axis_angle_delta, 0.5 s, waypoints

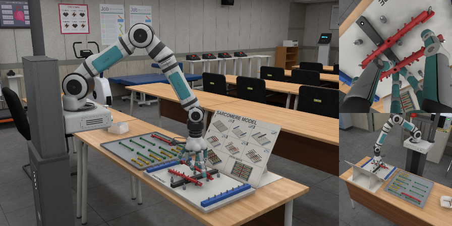R 486 -289 799, 0 1 -100, 100 9 0, 13, tips 0 -14 146, 89 -29 145, 8 12 146, -8 12 146, -100 -32 140. Base. Camera -332 -1440 1404, 50 83 -24, 86 -51 -1

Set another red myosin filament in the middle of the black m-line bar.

position: 0.0 -0.6 -1.3; rotation: -1.00 0.03 -0.06 0.4; gripper: 0.0; thumb: 0.0 2.1 -1.4; index: 0.0 0.0 0.0; middle: -0.4 -1.7 -1.0; ring: 0.5 -1.7 -1.0; little: 0.0 0.0 0.0
base: 0.0 0.0 0.0
